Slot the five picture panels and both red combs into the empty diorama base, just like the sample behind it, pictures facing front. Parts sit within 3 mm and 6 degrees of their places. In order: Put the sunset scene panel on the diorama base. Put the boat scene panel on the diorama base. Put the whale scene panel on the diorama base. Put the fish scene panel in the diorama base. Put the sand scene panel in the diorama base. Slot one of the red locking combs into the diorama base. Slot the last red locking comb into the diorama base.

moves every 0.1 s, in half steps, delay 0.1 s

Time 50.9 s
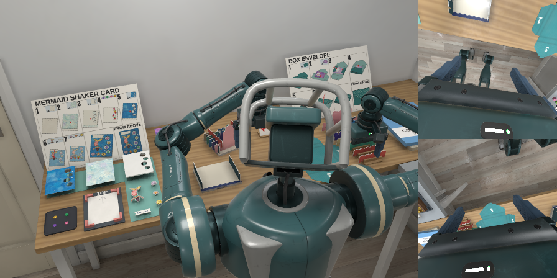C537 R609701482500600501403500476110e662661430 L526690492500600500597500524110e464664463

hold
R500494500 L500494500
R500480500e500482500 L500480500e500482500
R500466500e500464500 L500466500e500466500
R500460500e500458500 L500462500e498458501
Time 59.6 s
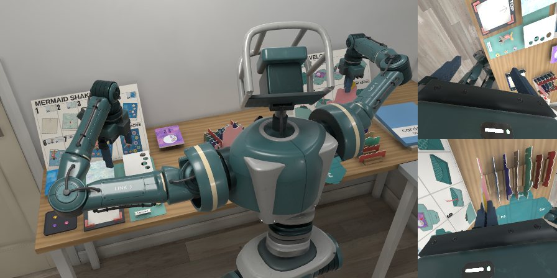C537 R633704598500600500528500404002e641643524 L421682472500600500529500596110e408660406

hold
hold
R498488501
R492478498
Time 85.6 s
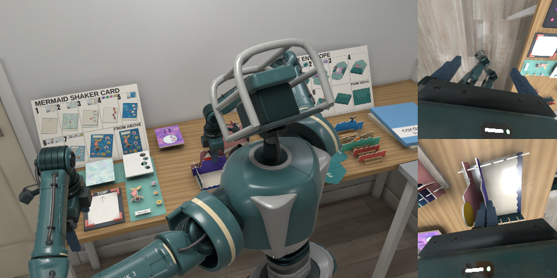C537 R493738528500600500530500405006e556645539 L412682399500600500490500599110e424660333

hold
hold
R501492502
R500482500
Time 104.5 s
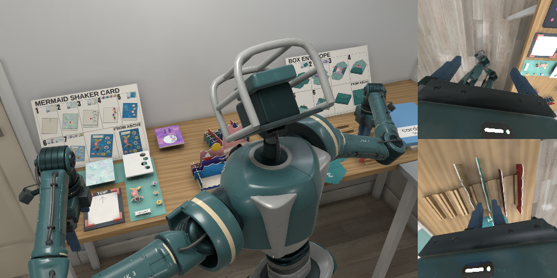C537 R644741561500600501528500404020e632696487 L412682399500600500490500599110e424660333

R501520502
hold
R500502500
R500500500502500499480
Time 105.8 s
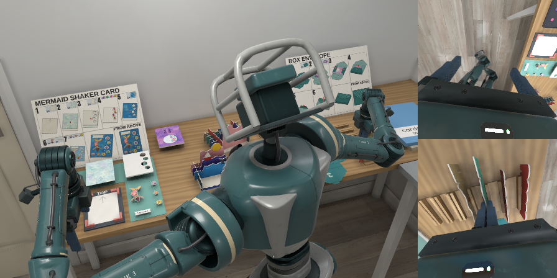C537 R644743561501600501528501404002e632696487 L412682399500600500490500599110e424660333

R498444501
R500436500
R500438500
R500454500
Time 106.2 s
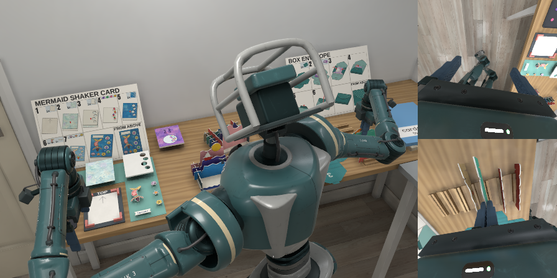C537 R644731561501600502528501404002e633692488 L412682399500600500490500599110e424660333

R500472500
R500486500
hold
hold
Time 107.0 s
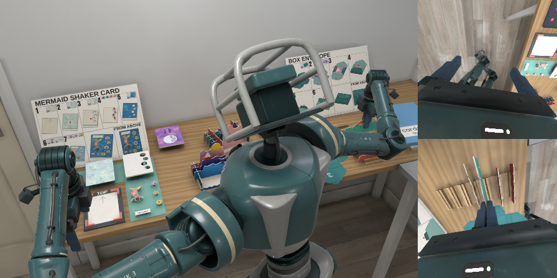C537 R643723561501600502528501404002e633691489 L412682399500600500490500599110e424660333

R439468487498500501500
R414474483
R400482480e498510497
R393488479e501500497
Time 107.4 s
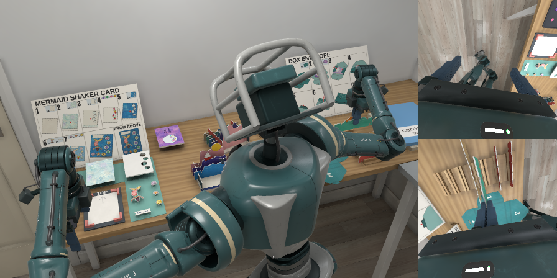C537 R626717557501600502528501404002e633693488 L412682399500600500490500599110e424660333

R393490479e502492503
R390488478e500490512
R390488478498498501500e496490521
R391488480e494488529
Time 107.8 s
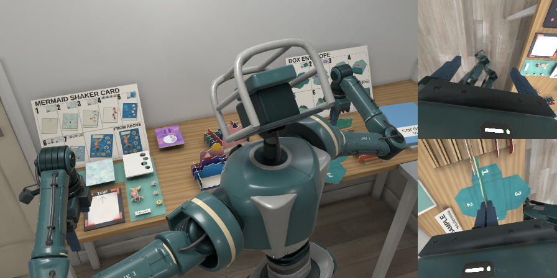C537 R603715552501600501528501404002e633691491 L412682399500600500490500599110e424660333

R391488480
R392488477
R390488478
R390488478
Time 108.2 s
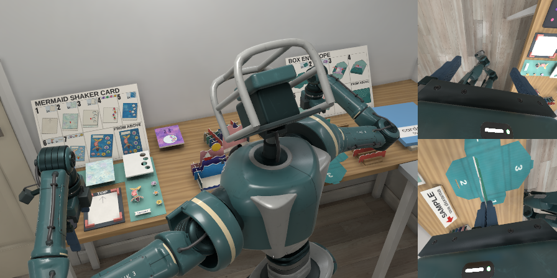C537 R579712547501600501529501404002e630687501 L412682399500600500490500599110e424660333

R391488476
R390488474500498500500
R390490474
R392490473
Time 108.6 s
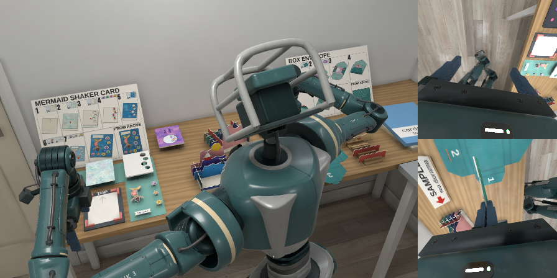C537 R556710541501600501530500404002e622677515 L412682399500600500490500599110e424660333

R392490470499500503500
R390490467
R392492466
R394494462e414416548
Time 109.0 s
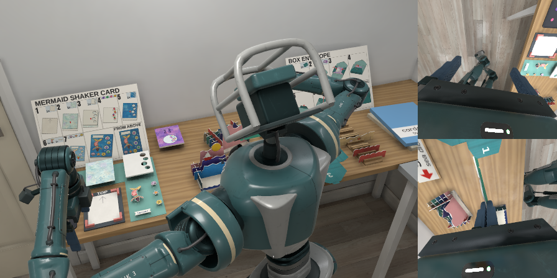C537 R533708534501600501530500405002e607660529 L412682399500600500490500599110e424660333

R394494458499500503500e404412538
R395494455e398414527
R397496451e390426518
R399506450499498503500e386432507
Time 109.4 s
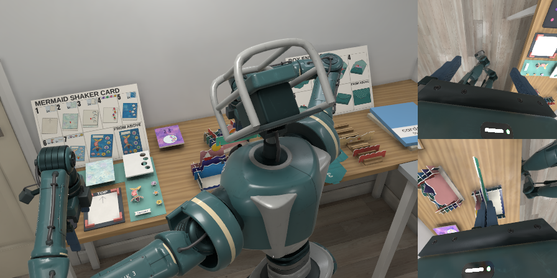C537 R511707524501600500530500405002e584642536 L412682399500600500490500599110e424660333

R405520456e388444498
R431554469e409480502
R460588484e434514511
R484596496e457530514
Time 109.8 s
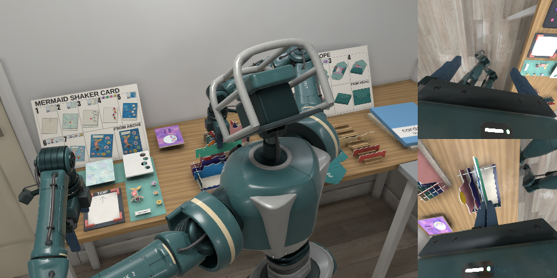C537 R497718517501600500531499405002e564637536 L411682399500600500490500599110e424660333

R496588500501500502500e470532513
R498564501e480528509
R498538501
R498518501
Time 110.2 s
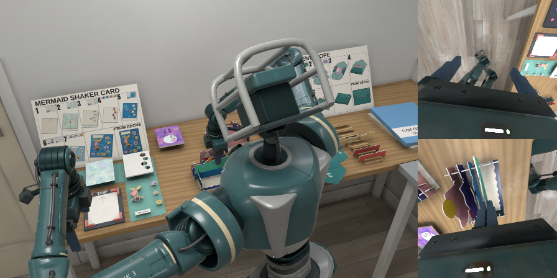C537 R496732517500600500531500405002e559642539 L412682399500600500490500599110e424660333

hold
hold
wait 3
R502504499
R503506501
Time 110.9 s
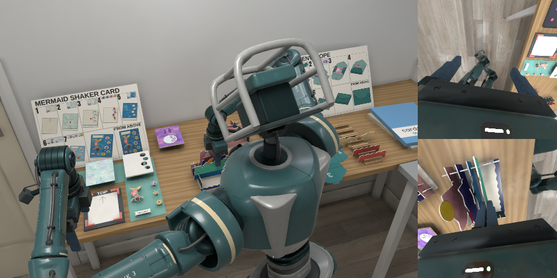C537 R496733517500600500531500405002e558643539 L412682399500600500490500599110e424660333

R503506501500502500500
R502506499
R502508499
R500510500
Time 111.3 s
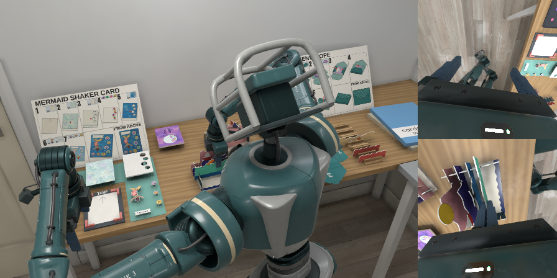C537 R496734517500600500530500405002e558643539 L412682399500600500490500599110e424660333

R500512500
R500510500
R500510500
R500510500
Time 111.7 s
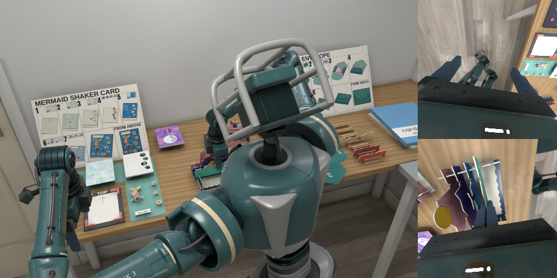C537 R496737517500600500530500405002e557644539 L412682399500600500490500599110e424660333

R500510500
R500510500
R500510500
R500510500
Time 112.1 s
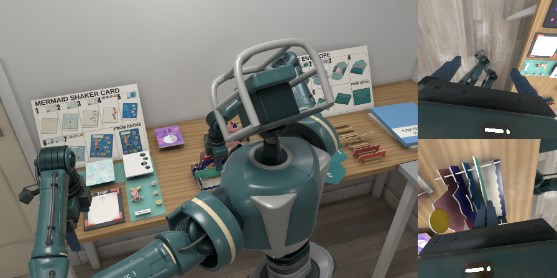C537 R496739516500600500530500405002e556645539 L412682399500600500490500599110e424660333

R500510500
R500510500
R498510501
R498510501
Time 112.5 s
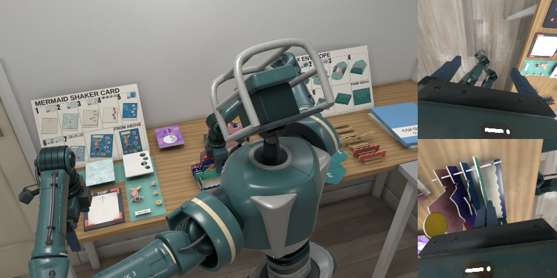C537 R496741516500600500530500405002e555646539 L412682399500600500490500599110e424660333

R500510500
R500510500
R500510500
R500506500e495496499
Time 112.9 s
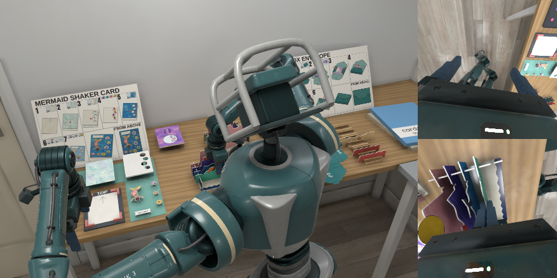C537 R496744517500600500530500405002e554647540 L412682399500600500490500599110e424660333

R500502500e496494498
Re500498500
hold
hold
